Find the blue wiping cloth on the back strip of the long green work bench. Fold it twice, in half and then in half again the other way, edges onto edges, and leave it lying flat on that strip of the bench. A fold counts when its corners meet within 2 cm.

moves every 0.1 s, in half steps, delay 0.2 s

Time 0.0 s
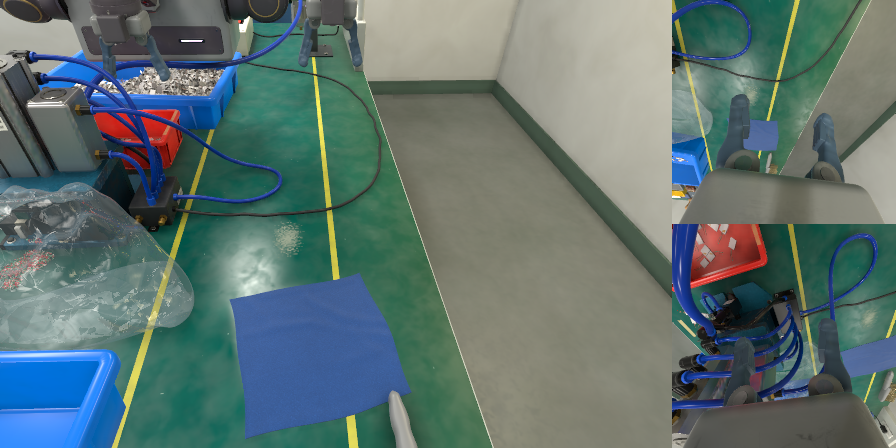C541 R420569415500600500600500508072e364493426 L500561416500600500600500508072e455484455

hold
B501505500
B502518500
B504534500
B505544500
B506543500
B504532500
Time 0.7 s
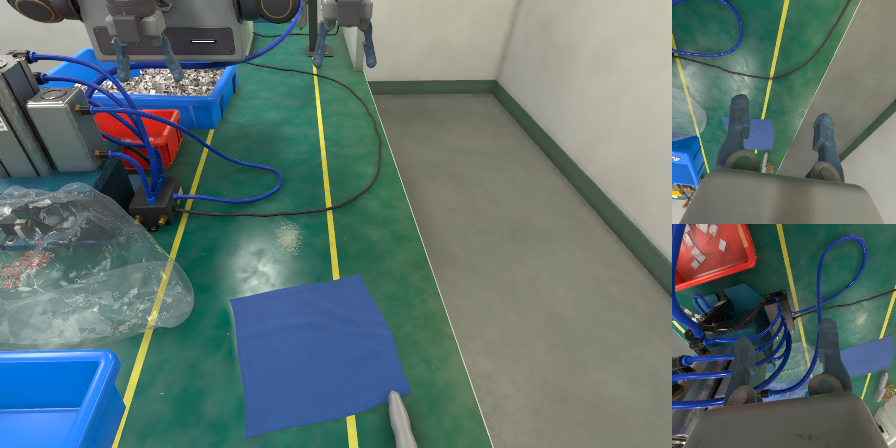C541 R429569415500600500600500508072e371493426 L509561415500600500600500508072e462484455

B502516500
B503508500
B508513500
B514525500
B519537501
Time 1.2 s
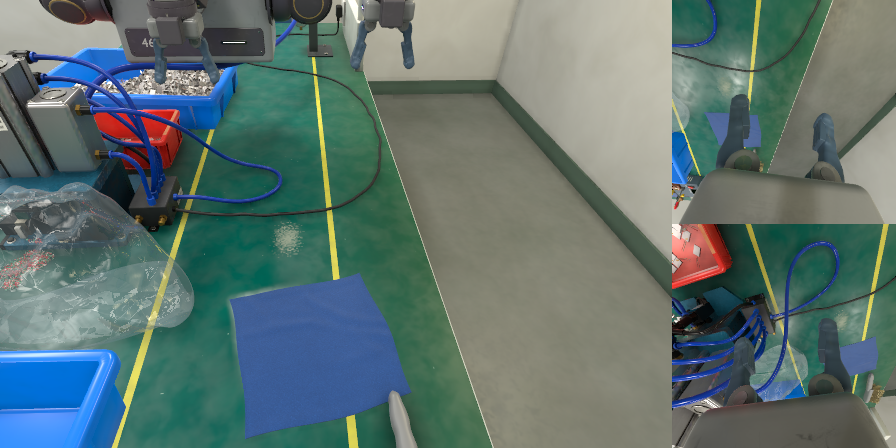C541 R441569414500600500600500508072e386493425 L521561414500600500600500508072e477484454

B523547501
B526554501
B529559500
B530560500
B530560500
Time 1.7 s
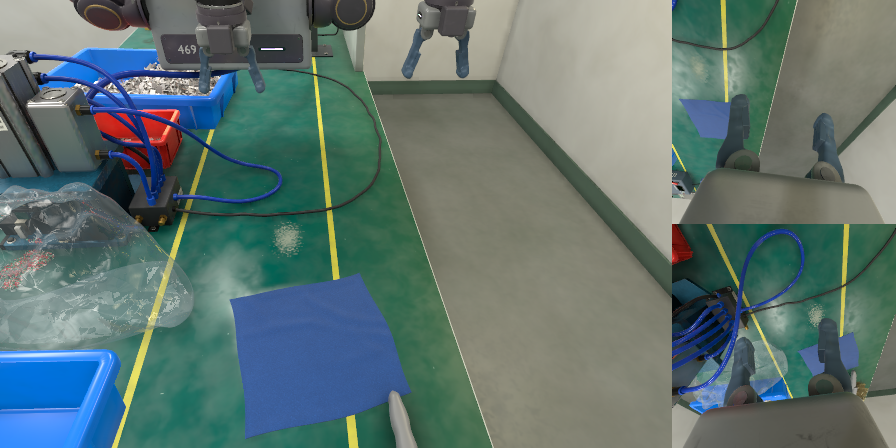C541 R465569404500600500600500508072e406493416 L545561405500600500600500508072e497484446

B528557501
B526552501
B522545500
B518536500
B513526500
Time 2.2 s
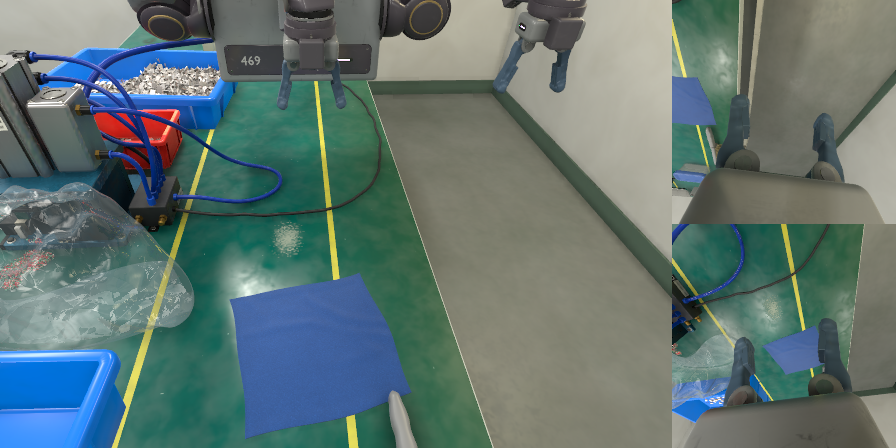C541 R496569392500600500600500508072e438493404 L576561393500600500600500508072e528484433

B508515500
hold
hold
hold
hold
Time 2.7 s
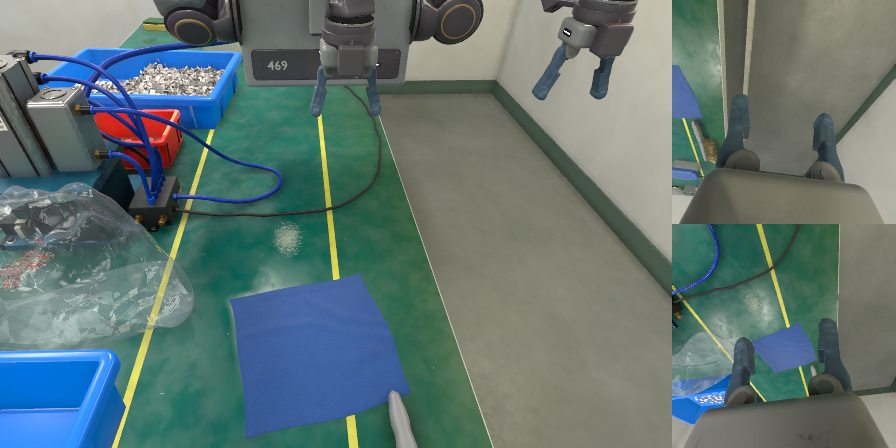C541 R506569388500600500600500508072e450493399 L586561388500600500600500508072e541484428

hold
hold
hold
R491508481500488500500 L480508482500510500500
R482516457500474500493 L456518462500520500493
R470528427500456500500 L424534434500536500500
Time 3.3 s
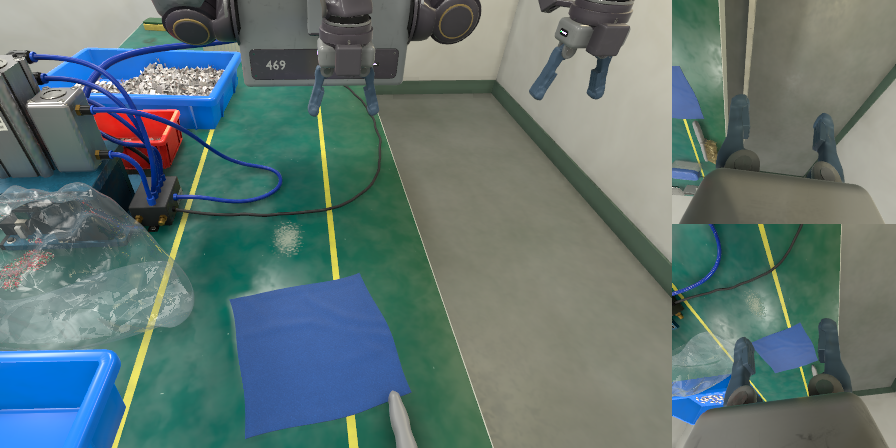C541 R506569388500600500600500508072e450493399 L586561389500600500600500508072e541484428

R462536405500444500488 L402542417500546500488e489512471
R458542395500436500500 L390550408500554500500e494514464
R456544390498432499491 L386554404499556502493e505516460
R455550391498428499500 L386560404499558502500e514520449
R455552391498426499492 L386562404499560502492e522524442
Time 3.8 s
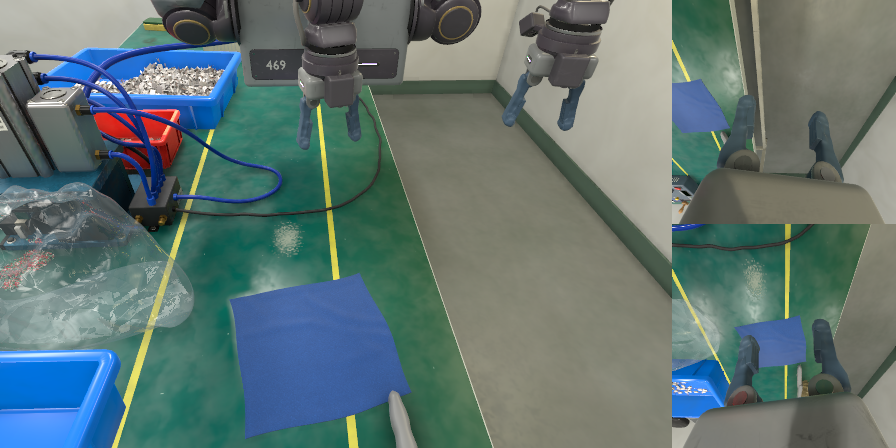C541 R500574373500600501592500538060e449495396 L571568376501600501599499484060e538486423

R457558392497426501500 L387568406497560501500e518534431
R458562395497426501492 L390572408497562503492e512546422
R459570398497424501500 L393580411497562503500e504560416
R459574402498422499490 L397586413497562501490e495574414
R462580405498422499500 L401594415497564501500e485590414
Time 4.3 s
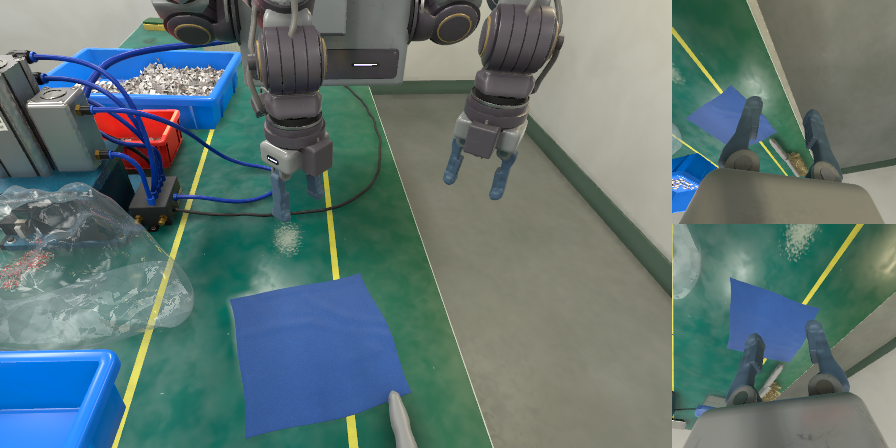C541 R490586351500600501560499580044e451502389 L547581356501600501582500443044e541493410

R463584408498422499490 L403598418497564501490e478602419
R467584414498424499500 L409598425499562502500e473610428
R470580422498428499494 L419594432497558501494
R475566436498440499500 L434580443497548501500
R481552451497452501500 L449562457497538501500
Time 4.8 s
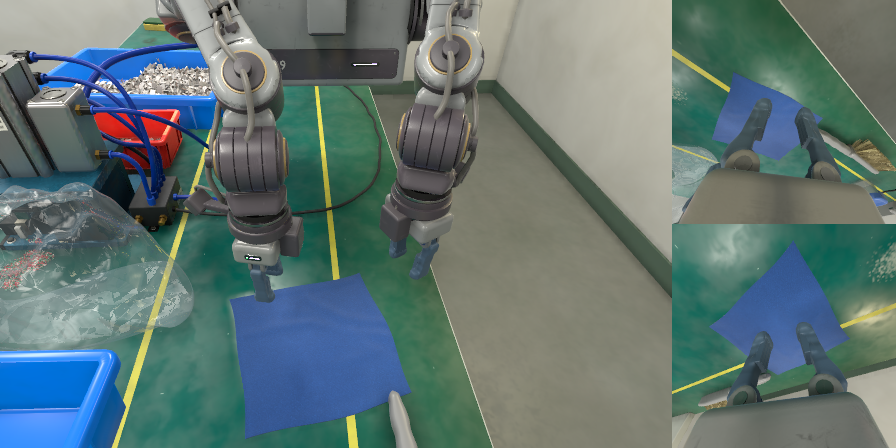C541 R481603331500600501508499600028e456517380 L526601339501600501548501413027e538512392

R489532471497470501500 L469538472497524501500
hold
R502504496498496499500
hold
R500500500
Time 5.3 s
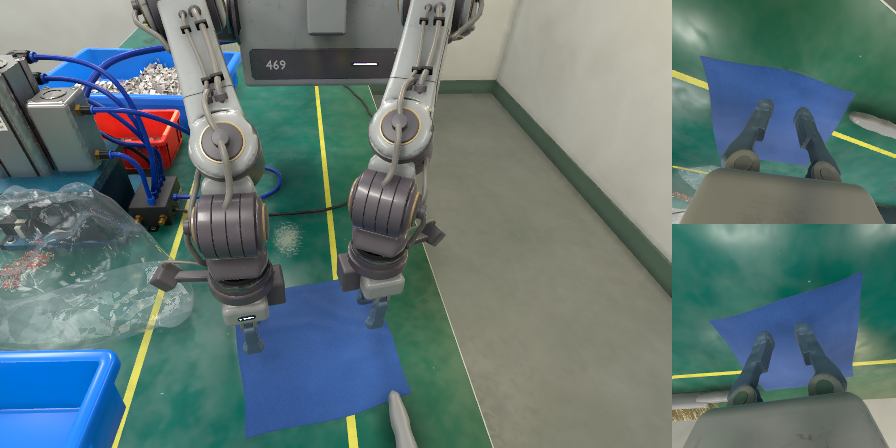C541 R477613321499600500476499597024e459529375 L515613331500600500525500403024e533528386

L500500500
hold
R500504500 L502504501
R504524502 L504524502
R506544501 L505544503
R507556503 L504556502
R504552502 L501552503
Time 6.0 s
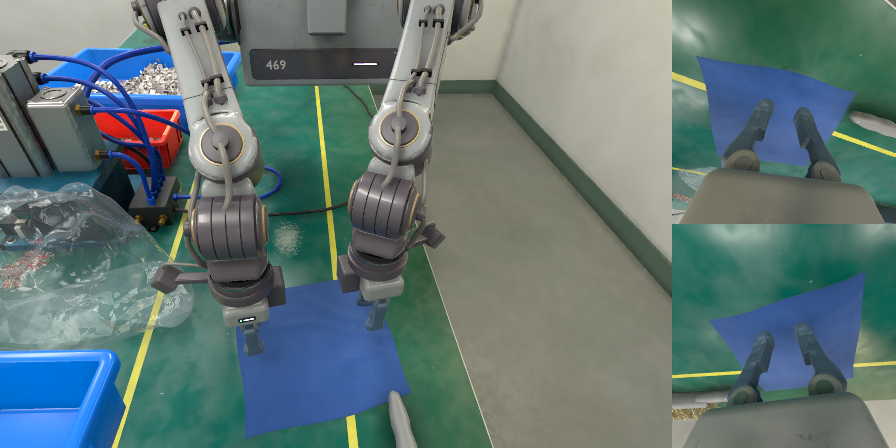C541 R477614321500600500476500597024e459529375 L515614331500600500524500403024e533529385

R500538500 L500538500
R501524498 L500524500
hold
hold
hold
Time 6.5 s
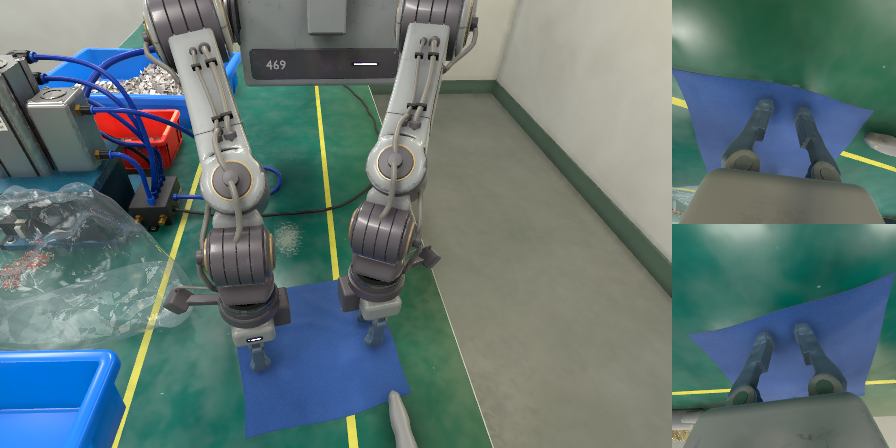C541 R478623321500600500476500597024e460537374 L516623331500600500524500403024e532536384

R502506501500500500490 L502506501500500500490
R504506502
L504506502
R505506504501500498491 L504508502
R503506503501500498493 L503508503500498500490
R503506503500500500495 L503508503500498500493
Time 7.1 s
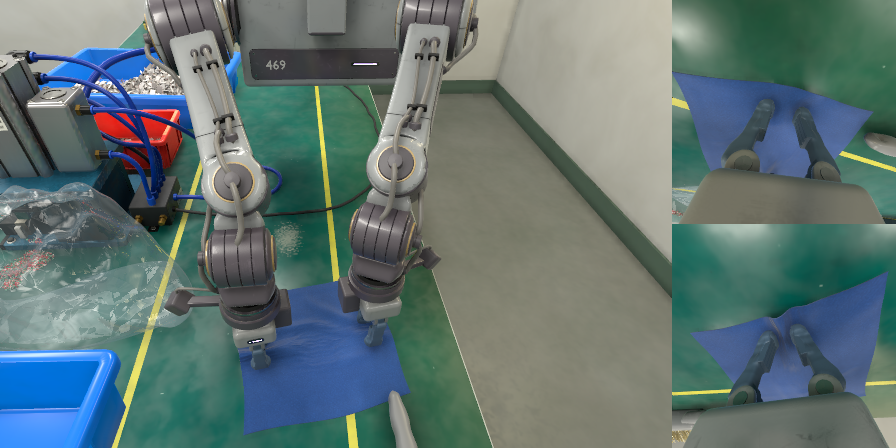C541 R479624321499600500476500597014e460537374 L516623331500600500524500403019e532536384

L503506503500500500495
hold
hold
L501506503
hold
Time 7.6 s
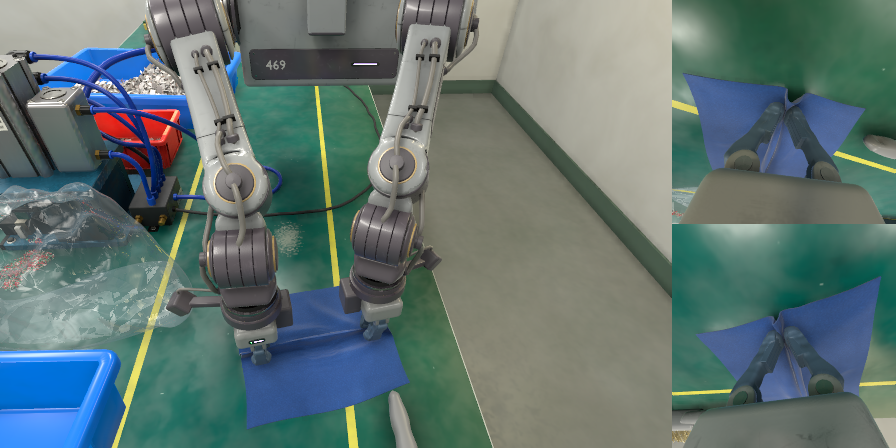C541 R479624321500600500476500597002e460537374 L516624331500600500524500403002e533536384

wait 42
R501502503 L501502503
R501484503 L501484503
R501460503 L499460502
R507426503 L504428500
R514404502500502500500 L514404498500502500500
R533398504496506498500 L534398498498506499500
R555404510495508497500 L555402499495510497500
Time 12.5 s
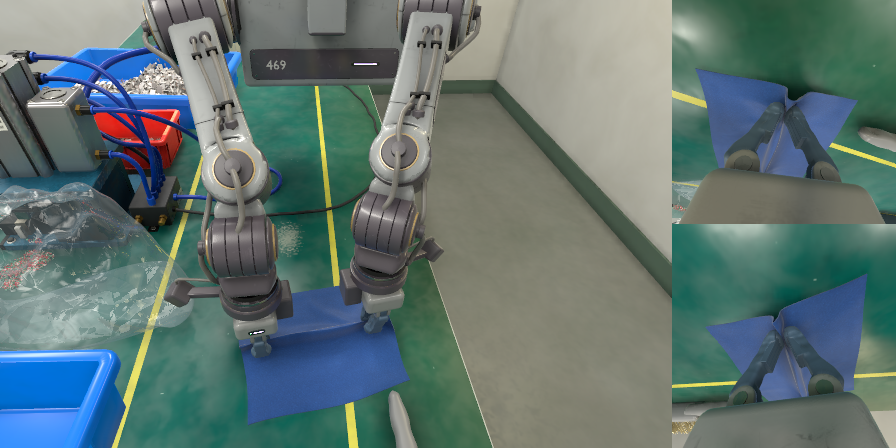C541 R479618322500600500476500597002e460532375 L516619331500600500524500403002e533531385

R575420515488512497500 L578420498488512497500
R588438519486514498500 L594438497486514498500
R596462520484516497500 L601462496484516497500
R595480519482516496500 L598480497484516497500
R583494516484514497500 L585494497484514497500
